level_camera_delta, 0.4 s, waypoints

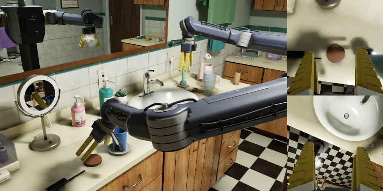R 242 399 1412, 0 100 0, 37 0 93, 110. L -207 605 910, -45 85 27, 51 0 86, 110. Camera 668, 0 37 93, 100 -1 0

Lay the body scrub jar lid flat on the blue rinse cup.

R500500500 L495520503500500500487
